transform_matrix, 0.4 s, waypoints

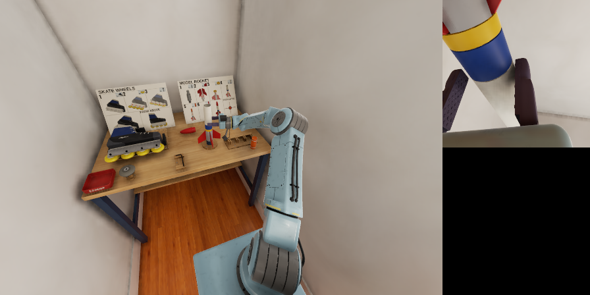R 690 -2 168, 26 97 -1, -97 26 1, 54. Camera 19 158 617, 70 -24 -67, -32 -95 0
matrix: -0.014 -0.967 0.256 0.690 -0.005 0.256 0.967 -0.002 -1.000 0.012 -0.009 0.168; gripper: 0.054

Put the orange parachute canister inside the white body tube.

matrix: -0.159 -0.955 0.251 0.663 -0.345 0.292 0.892 -0.061 -0.925 0.056 -0.376 0.159; gripper: 0.050
